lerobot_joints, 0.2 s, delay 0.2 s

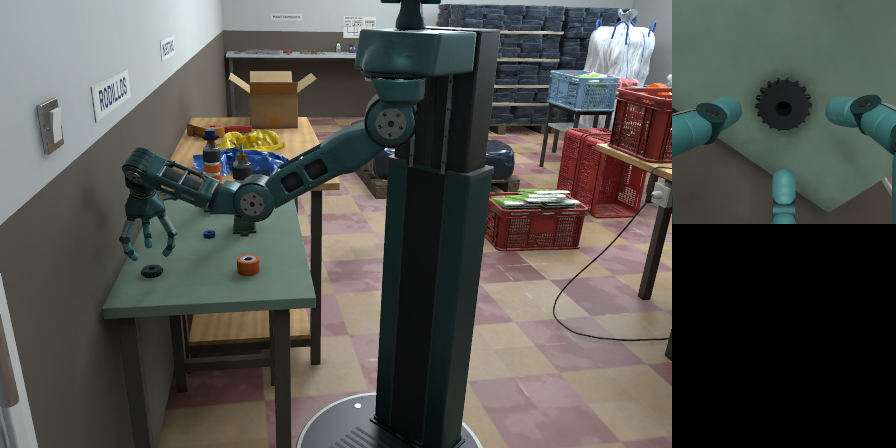R joints 51 51 60 -36 -92 -123, 395 -485 68, 0 0 -100, 43 91 0, 67, tips 0 -42 153, 36 21 153, -36 21 153. Torso joints 547. Base. Camera 1015 725 636, -68 -64 -36, -69 73 2
{"j1.pos": 50.7, "j2.pos": 51.4, "j3.pos": 60.2, "j4.pos": -35.6, "j5.pos": -91.6, "j6.pos": -123.1, "grip.pos": 45, "thumb_x.pos": 0.0, "thumb_y.pos": -42.0, "thumb_z.pos": 152.6, "index_x.pos": 35.9, "index_y.pos": 20.7, "index_z.pos": 152.5, "middle_x.pos": -36.0, "middle_y.pos": 20.8, "middle_z.pos": 152.9, "t1.pos": 546.7, "forward.pos": 0.0, "left.pos": 0.0, "turn_left.pos": 0.0}

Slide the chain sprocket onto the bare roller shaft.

{"j1.pos": 50.6, "j2.pos": 50.8, "j3.pos": 59.5, "j4.pos": -35.5, "j5.pos": -90.4, "j6.pos": -122.1, "grip.pos": 45, "thumb_x.pos": 0.0, "thumb_y.pos": -42.1, "thumb_z.pos": 152.6, "index_x.pos": 35.9, "index_y.pos": 20.8, "index_z.pos": 152.4, "middle_x.pos": -36.0, "middle_y.pos": 20.9, "middle_z.pos": 152.8, "t1.pos": 546.7, "forward.pos": 0.0, "left.pos": 0.0, "turn_left.pos": 0.0}
